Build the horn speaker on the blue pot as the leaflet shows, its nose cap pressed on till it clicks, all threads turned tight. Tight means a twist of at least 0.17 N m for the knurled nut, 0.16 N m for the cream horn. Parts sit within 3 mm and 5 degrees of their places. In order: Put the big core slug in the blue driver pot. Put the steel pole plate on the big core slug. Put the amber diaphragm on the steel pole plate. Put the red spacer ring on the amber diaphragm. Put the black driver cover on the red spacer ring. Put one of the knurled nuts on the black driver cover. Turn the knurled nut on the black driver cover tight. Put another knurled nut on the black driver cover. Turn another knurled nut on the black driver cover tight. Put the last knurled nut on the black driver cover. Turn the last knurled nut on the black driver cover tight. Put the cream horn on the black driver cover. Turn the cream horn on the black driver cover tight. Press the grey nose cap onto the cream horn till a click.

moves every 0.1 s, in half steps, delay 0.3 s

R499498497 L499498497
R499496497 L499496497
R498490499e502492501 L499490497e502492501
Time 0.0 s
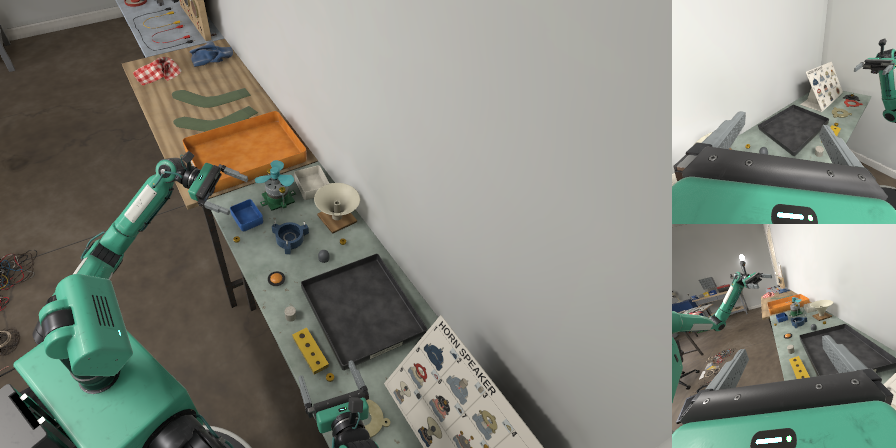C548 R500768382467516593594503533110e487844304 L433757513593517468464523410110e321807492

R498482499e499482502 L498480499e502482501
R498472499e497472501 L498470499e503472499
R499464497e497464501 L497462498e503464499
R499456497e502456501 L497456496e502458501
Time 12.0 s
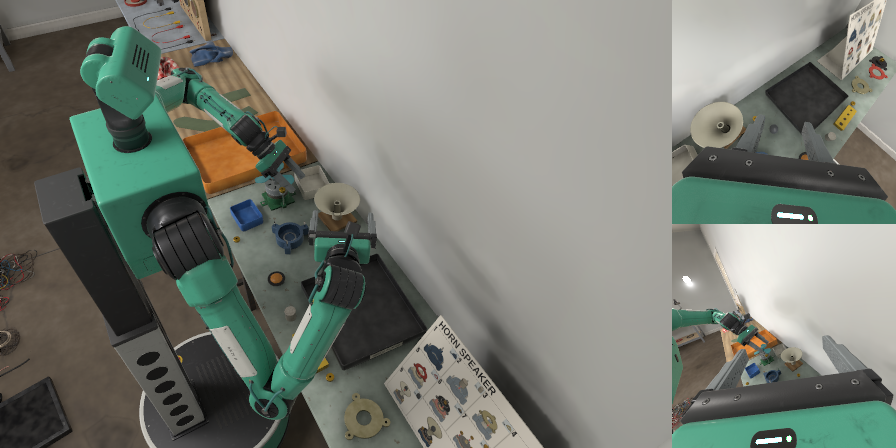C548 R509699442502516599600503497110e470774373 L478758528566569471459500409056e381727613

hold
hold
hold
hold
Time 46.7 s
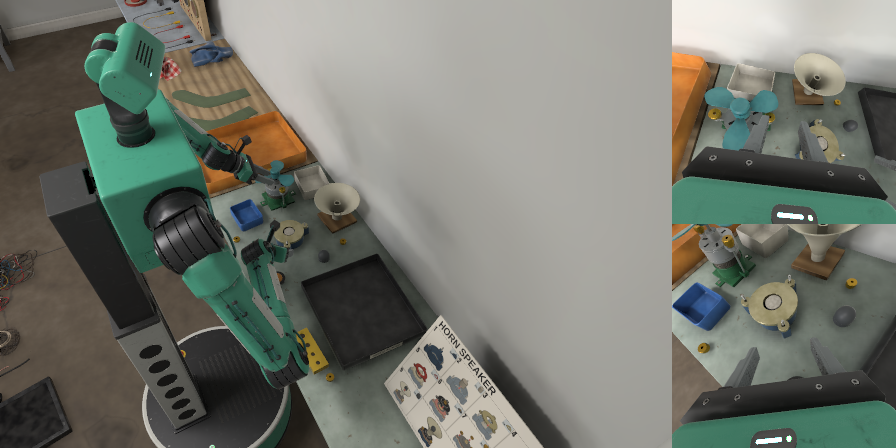C548 R458825510523572566594500467076e469778383 L447797575571566523536494407044e335727609

R491514458
R497506479
hold
hold
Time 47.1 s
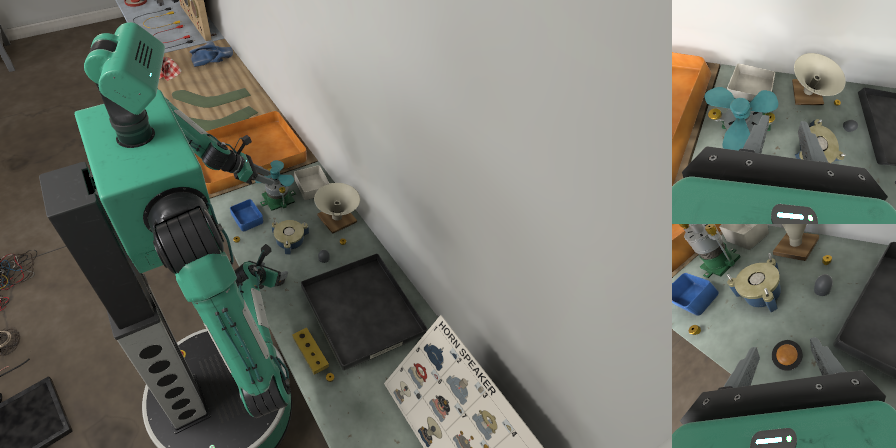C548 R455829493529569566592500460076e464775370 L447797575571566523536494407044e336727609

hold
hold
hold
hold
R499520510500502500500
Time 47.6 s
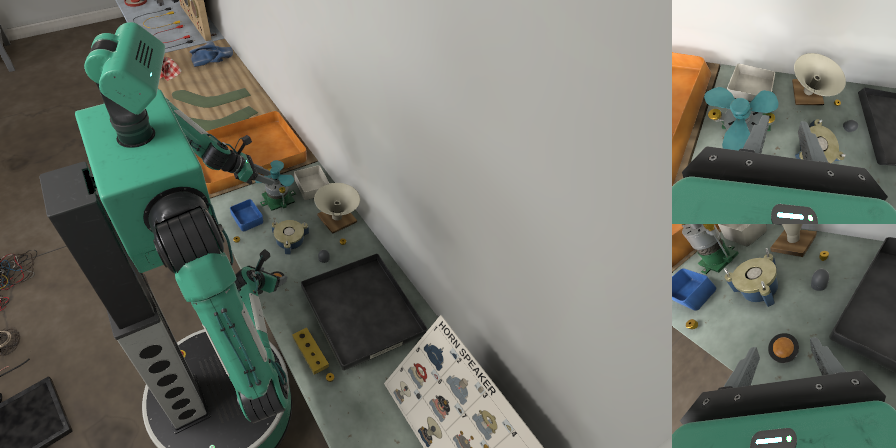C548 R455829493529569566592500460076e463774369 L447797575571566523536494407044e336727609

R499542520
R501548524
R503542521500500502500
R504532515
R505522509
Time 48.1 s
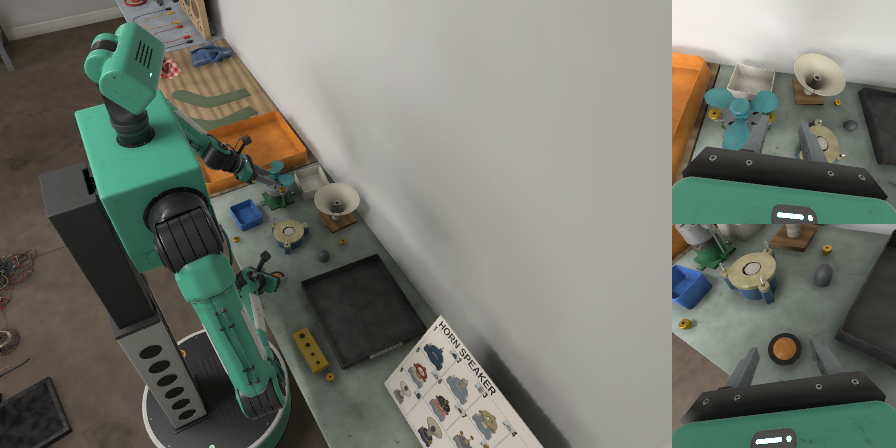C548 R455836496530569566591500459076e462777373 L447797575571566523536494407044e336727609

R501510504
R500502500
hold
R498500498500500500497
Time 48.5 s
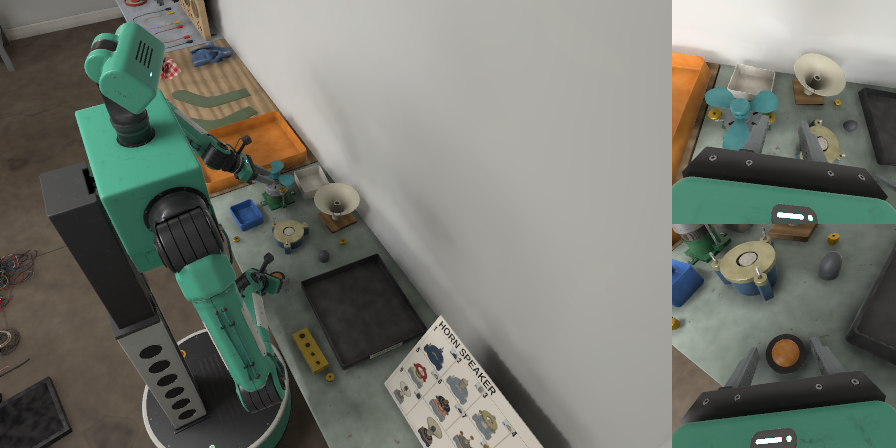C548 R456841499529570565591500459076e461779377 L447797575571566523536494407044e336727609

hold
R498498498500500500497
hold
R500498498502500500497
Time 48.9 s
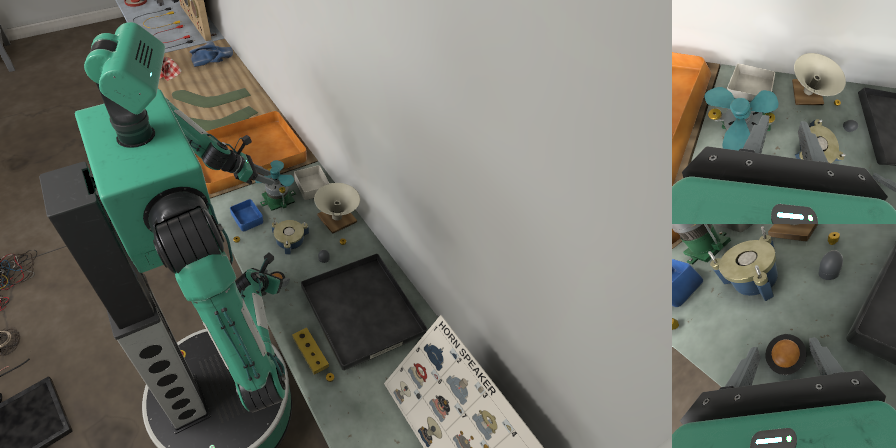C548 R456842499529570565591500459073e461779377 L447797575571566523536494407044e336727609

hold
R501500496500500500497
R498498498
R498498498500500500497
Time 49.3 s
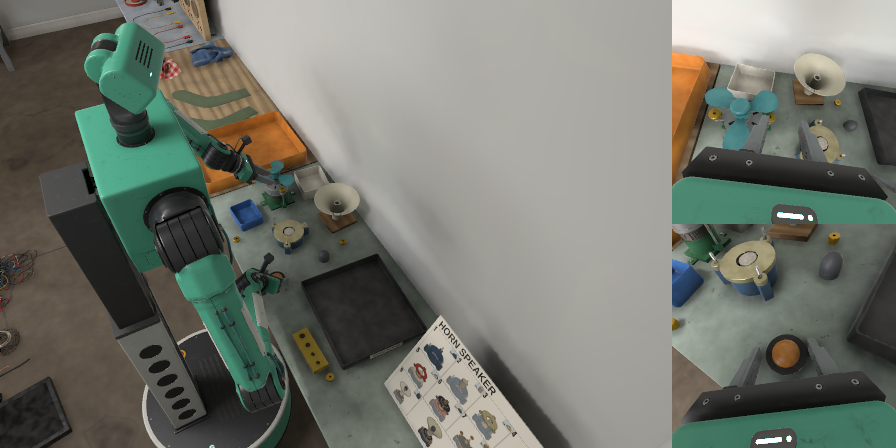C548 R456842499529569566591501459067e461779377 L447797575571566523536494407044e336727609

hold
R500500498500500500497
hold
R500498498500500500497
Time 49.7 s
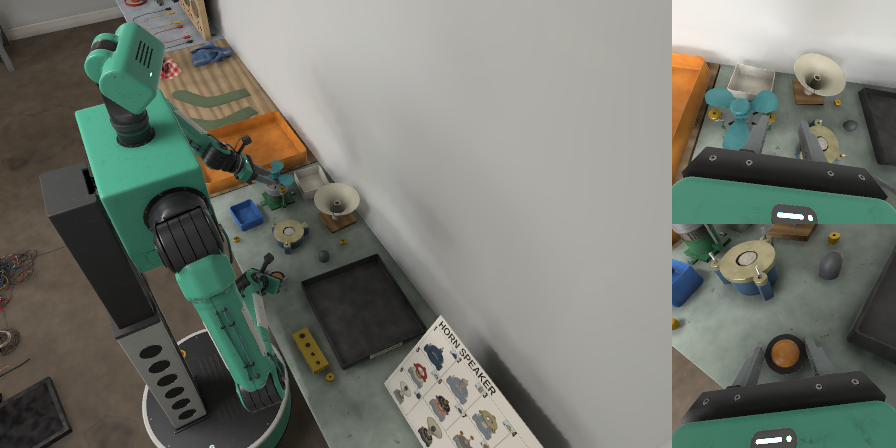C548 R456842499529570566591501459061e461779377 L447797575571566523536494407044e336727609

hold
hold
R498500498
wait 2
R497478496
R497454496
R500432512
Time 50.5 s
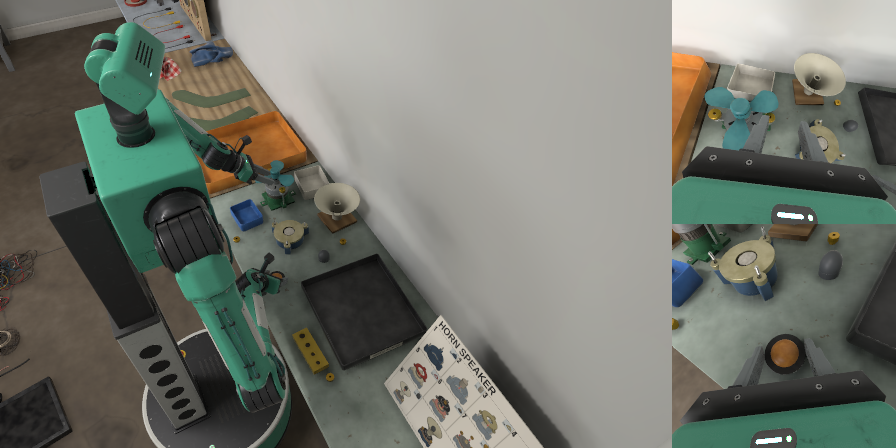C548 R456842499529570566591501459059e461779377 L447797575571566523536494407044e336727609

R505422535
R508424562e515514552
R510434576
R510450588
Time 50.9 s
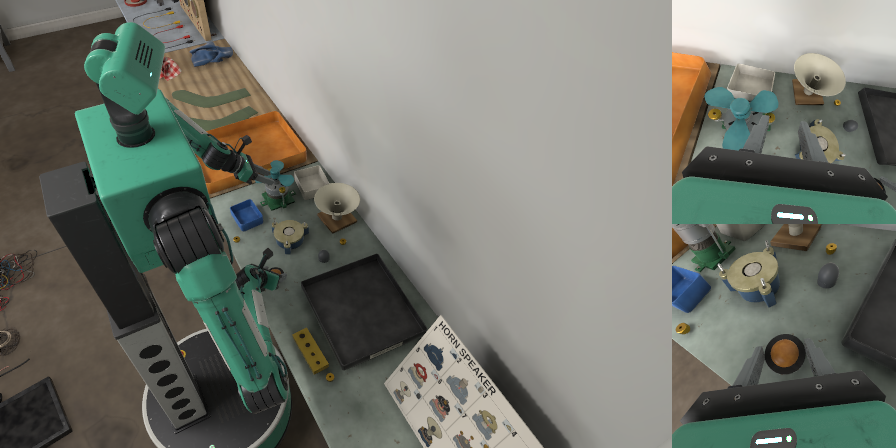C548 R456829502529570566591501459059e465778378 L447797574571566523536494407044e336727609

R510466590
R508490588
R507510580
R506518559
